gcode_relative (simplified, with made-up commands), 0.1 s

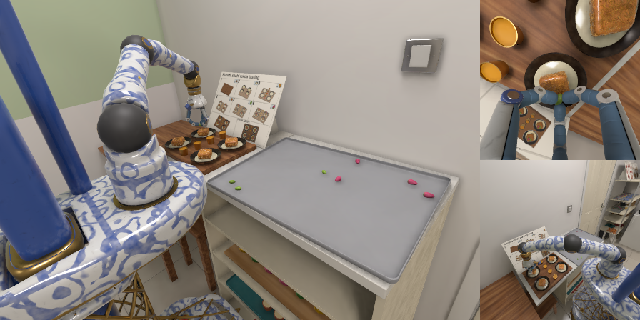R 493 420 69, 0 0 -100, -8 100 0, 9, tips 0 -12 132, 11 6 132, -11 6 132. Base. Camera -91 -594 460, 55 70 -46, 75 -65 -11

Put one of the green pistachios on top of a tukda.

G91 G1 X0.0 Y1.4 Z-4.2 A0.0 B-0.2 C0.0 S0.0
